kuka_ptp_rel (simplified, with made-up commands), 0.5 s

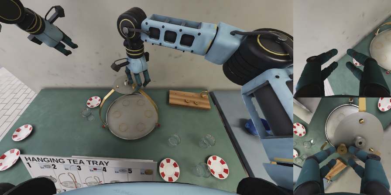R joints 105 6 -92 76 -76 93 -146, 470 39 300, -1 0 -100, 82 58 -1, 29, tips 18 -23 131, 19 23 131, -19 23 131, -19 -23 131. L joints 103 67 -79 103 77 -79 81, 579 327 409, 64 0 -77, -54 -71 -45, 21, tips 19 18 131, 19 -18 131, -19 -18 131, -19 18 131. Torso joints 682. Base. Head 0 52. Camera 129 2 635, 61 0 -79, 0 -100 0

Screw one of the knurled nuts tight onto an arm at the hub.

R: PTP_REL {A1 -0.02, A2 -0.12, A3 -0.02, A4 -0.22, A5 -0.01, A6 0.01, A7 -0.10}
R: GRIP(12.3)
R: SET_thumb({thumb_x 0.1, thumb_y 6.5, thumb_z 0.1})
R: SET_index({index_x 0.0, index_y -7.3, index_z 0.1})
R: SET_middle({middle_x 0.0, middle_y -6.5, middle_z 0.0})
R: SET_ring({ring_x 0.0, ring_y 5.3, ring_z 0.8})
L: PTP_REL {A1 -0.02, A2 0.00, A3 -0.01, A4 -0.05, A5 0.01, A6 0.03, A7 -0.04}
L: GRIP(20.7)
